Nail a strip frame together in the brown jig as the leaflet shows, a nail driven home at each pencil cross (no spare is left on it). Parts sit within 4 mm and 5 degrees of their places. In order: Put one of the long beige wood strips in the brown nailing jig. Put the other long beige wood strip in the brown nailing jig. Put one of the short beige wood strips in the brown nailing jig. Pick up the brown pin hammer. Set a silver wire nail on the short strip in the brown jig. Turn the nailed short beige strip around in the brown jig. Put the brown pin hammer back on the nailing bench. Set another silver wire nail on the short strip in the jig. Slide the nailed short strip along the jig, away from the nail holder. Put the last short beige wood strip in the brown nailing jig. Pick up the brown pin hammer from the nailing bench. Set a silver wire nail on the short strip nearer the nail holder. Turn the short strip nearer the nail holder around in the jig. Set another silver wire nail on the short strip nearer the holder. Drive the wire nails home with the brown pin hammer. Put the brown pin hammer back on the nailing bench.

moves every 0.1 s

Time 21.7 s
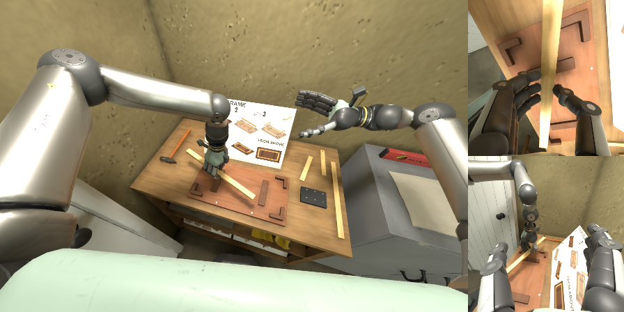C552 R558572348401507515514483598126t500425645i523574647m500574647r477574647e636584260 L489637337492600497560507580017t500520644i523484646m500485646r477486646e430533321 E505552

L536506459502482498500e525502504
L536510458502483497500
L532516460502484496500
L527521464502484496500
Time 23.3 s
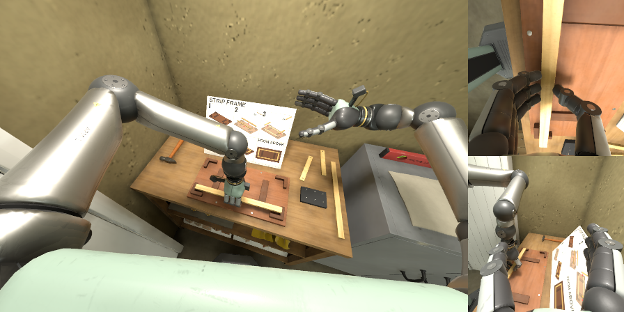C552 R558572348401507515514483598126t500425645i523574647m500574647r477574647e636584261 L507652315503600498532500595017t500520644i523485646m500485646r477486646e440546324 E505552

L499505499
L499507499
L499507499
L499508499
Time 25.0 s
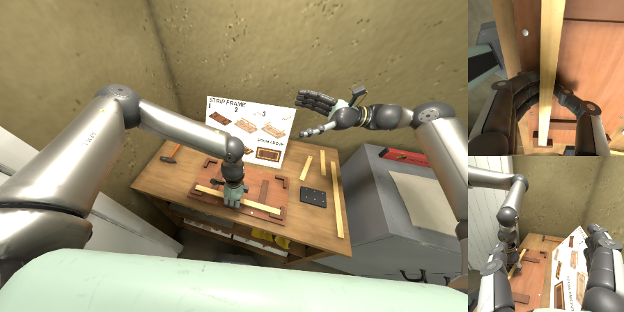C552 R558572348401507515514483598126t500425645i523574647m500574647r477574647e635584262 L507658316505600499532500595017t500519644i523485645m500485646r477485647e439550324 E505552

L496508501499500498500
L496511501499500498500
L496515501
L496519500
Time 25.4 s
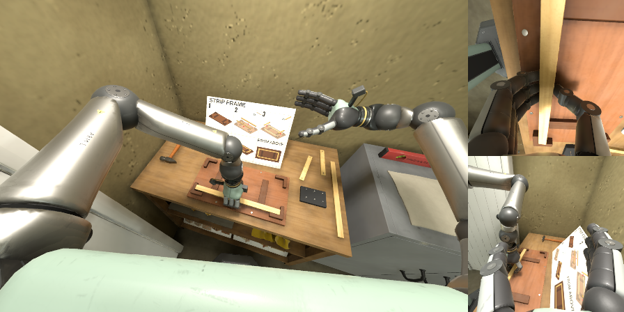C552 R558572348401507515514483598126t500425645i523574647m500574647r477574647e635584262 L507658317507600498532500595017t500519644i523484645m500484646r477485647e437551325 E505552

L496520500
L499500501500500500500
hold
hold
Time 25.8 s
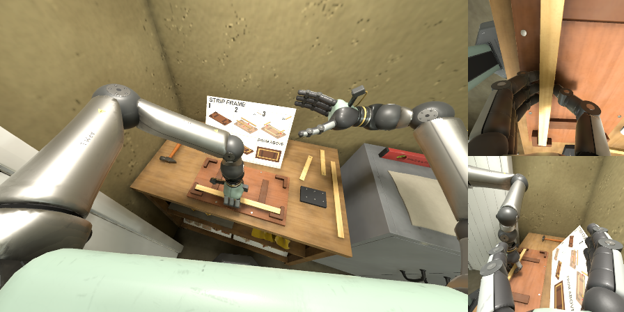C552 R558573348401507515514483598126t500425645i523574647m500574647r477574647e635584261 L507657316506600498532500595017t500518644i523484646m500484646r477484647e438550324 E505552

hold
L498502498500500499500
hold
L498501498
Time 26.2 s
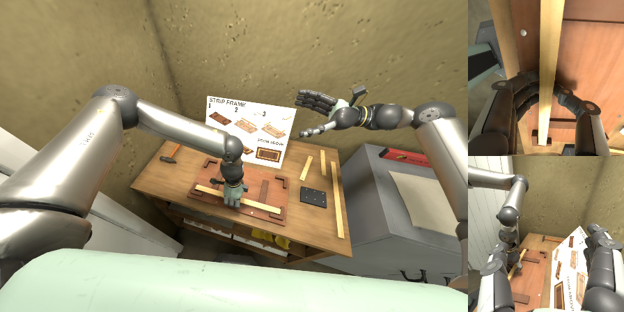C552 R558572348401507515514483598126t500425645i523574647m500574647r477574647e636584261 L507658316506600498532500595017t500519644i523484646m500484646r477484647e438551324 E505552

L498501496
L498501495
L498502495
L498502496499499499500
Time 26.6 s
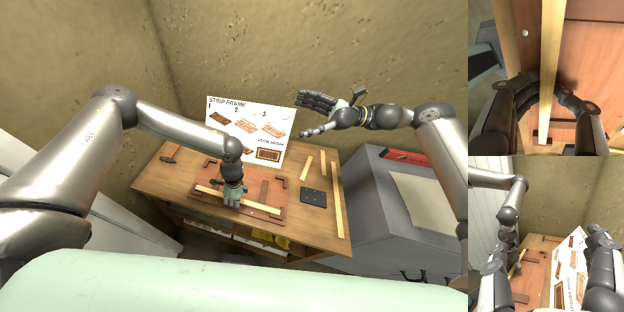C552 R558572348401507515514483598126t500425645i523574647m500574647r477574647e635584261 L507658315506600498531499595017t500519645i523485646m500485646r477485647e437551323 E505552

hold
L498501497500500500500
hold
hold
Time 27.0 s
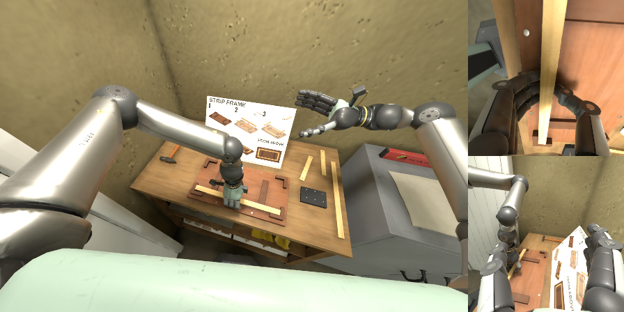C552 R558572348401507515514483598126t500425645i523574647m500574647r477574647e635584261 L507658315506600499531499595017t500519645i523485646m500485646r477485647e437551323 E505552

L498500497
L498499496
L498499496499499499500
L498499496
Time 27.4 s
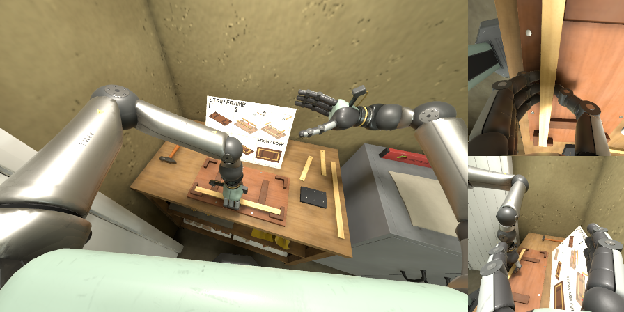C552 R558572348401507515514483598126t500425645i523574647m500574647r477574647e635584261 L506657315506600498530500595017t500520645i523485646m500485646r477485647e437551323 E505552

L499501497500499500500
L499502497t500485494i500505498m500506498
hold
hold
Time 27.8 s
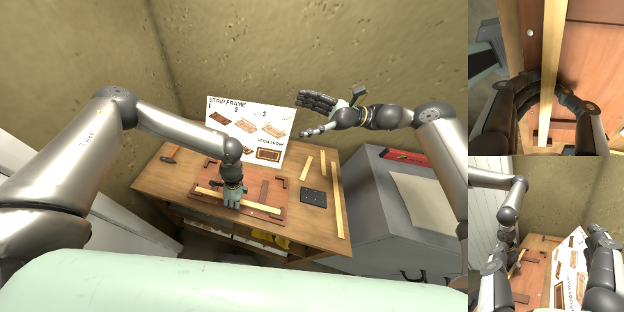C552 R558572348401507515514483598126t500425645i523574647m500574647r477574647e636584261 L506658315506600498529500596017t500520645i523485646m500485646r477485647e437551323 E505552

hold
Lt500492497i500503499m500503499r500503499
L499502497t500501500i500501500m500501500r500501500
Li500499500m500499500r500499500
Lt500501500
Li500498500m500498500r500498500
Lt500501500i500497500m500498500r500498500
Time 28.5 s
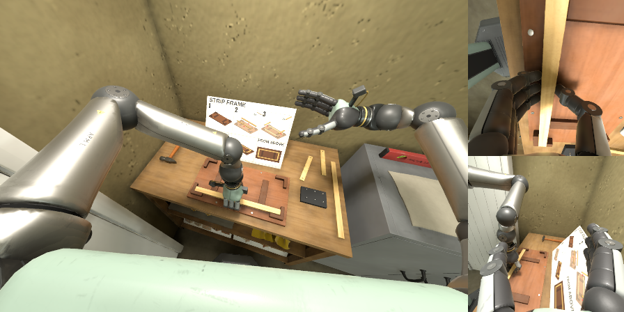C552 R558572348401507515514483598126t500425645i523574647m500574647r477574647e636584261 L506658314506600499529499596020t500522645i523485645m500484646r477484647e437551323 E505552

Lt500505500i500493501m500494500r500495500
Lt500509500i500488501m500491500r500490500
Lt500510501i500487502
Lt500510501i500487502
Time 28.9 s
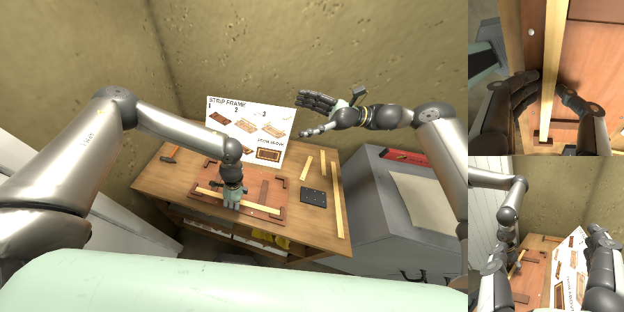C552 R558572348401507515514483598126t500425645i523574647m500574647r477574647e636584261 L506658314506600498529500596032t500526644i523479645m500477646r477477647e437551324 E505552

Li500488502m500497500
Lt500506501i500489502
Lt500502500i500494502
L498502499t500499500i500498501m500501500r500501500
Lt500494499i500501501m500503500r500503499
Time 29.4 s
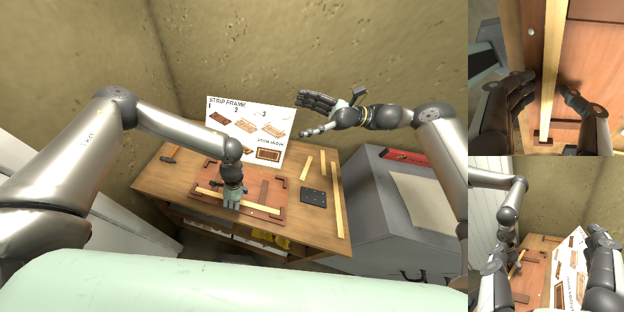C552 R558572348401507515514483598126t500425645i523574647m500574647r477574647e635584261 L506658314506600498529500596040t500531645i523474645m500474646r477474647e437551324 E505552

Lt500489498i500504500m500505499r500506499
Lt500487497i500505500m500506499r500506499
L498497500t500491498i500505500m500503499r500504499
L498488500t500504502i500499502m500496501r500496501
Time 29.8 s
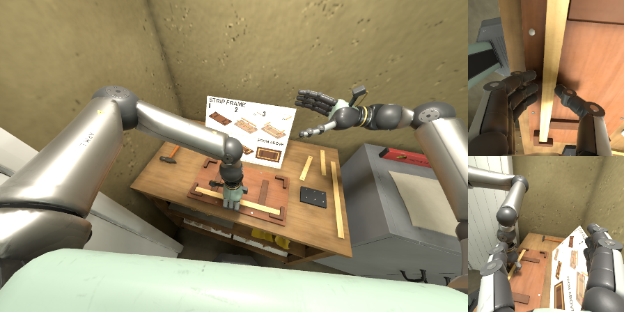C552 R558572348401507515514483598126t500425645i523574647m500574647r477574647e635584261 L506657314506600498529500596026t500523643i523477645m500479645r477480646e437551324 E505552

L499479499t500506502
L499481499t500507502i500497501
L499490499t500503501
Lt500501500
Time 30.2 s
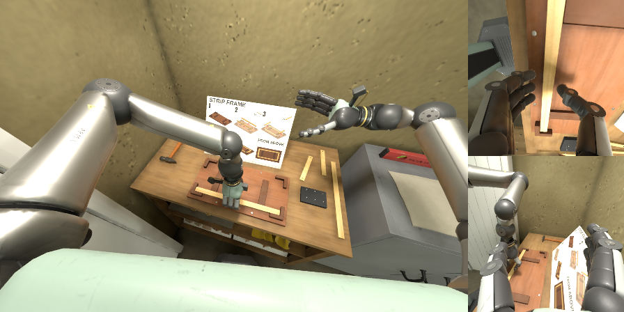C552 R558572348401507515514483598126t500425645i523574647m500574647r477574647e636584261 L506651314506600498529500596036t500528645i523475647m500475647r477475647e436547323 E505552

hold
L498498500
L495489502500500501500
L489480505501500503500
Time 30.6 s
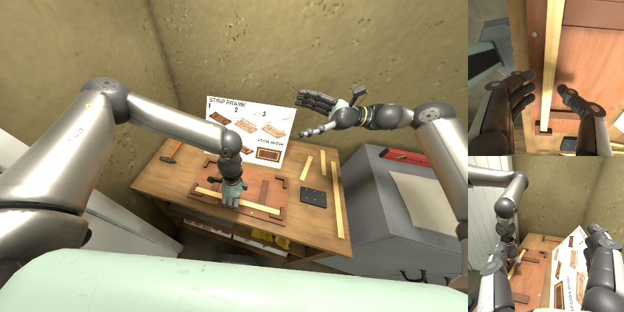C552 R558572348401507515514483598126t500425645i523574647m500574647r477574647e635584261 L505649314506600498529500596036t500528645i523474647m500475647r477475647e435546323 E505552

L476479514502500505500
L463483523503500508500
L456489528503500509500
L455493529503500509500
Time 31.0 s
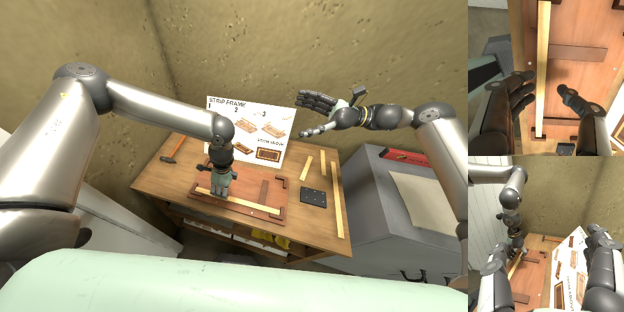C552 R558572348401507515514483598126t500425645i523574647m500574647r477574647e636584261 L491642324496600502529500596036t500528645i523474647m500475647r477475647e429538322 E505552

L454496530503499509500e487488495
L455498529503499509500
L455500529503500509500
L454501530503500509500
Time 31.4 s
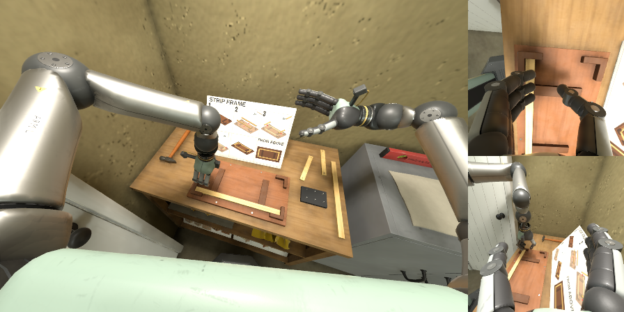C552 R558572348401507515514483598126t500425645i523574647m500574647r477574647e636584261 L472641337482598506529500596036t500528645i523474647m500475647r477475647e422534319 E505552

L455503530503500509500
L455504530503500509500
L455505530503500509500
L456505530503500508500e498502500
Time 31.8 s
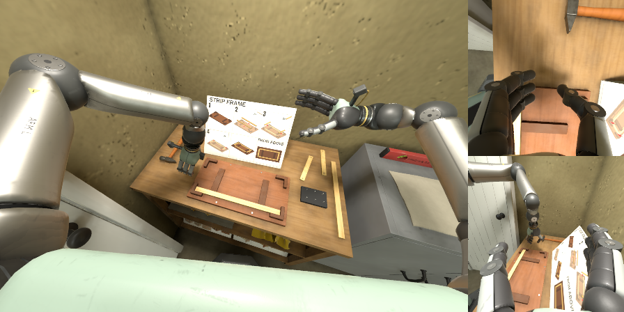C552 R558572348401507515514483598126t500425645i523574647m500574647r477574647e636584261 L452642350470595509528500596036t500528645i523474647m500475647r477475647e419534318 E505552

L456507530503500508500e500504501
L455508530503500509500e502507502
L457511529503500509500e505510503
L461511528503500508500
